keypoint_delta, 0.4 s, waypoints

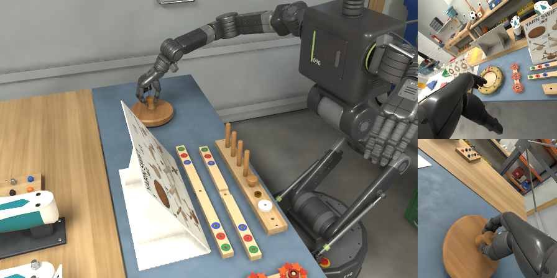R -232 777 1365, 0 100 0, -95 0 -31, 21, tips 14 28 124, 24 63 125, 6 65 125, -10 41 58, -21 40 53. L 361 468 653, 0 100 0, 70 0 71, 96, tips 15 12 123, 21 -106 124, 4 -106 125, -13 -107 122, -28 -104 102. Base. Camera 852, 0 58 82, 100 0 0

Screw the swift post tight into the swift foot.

R500500501484500472516500524t503512497i499495499m500493498r500501498l500501499 L501500500498500499498500499 B500500500
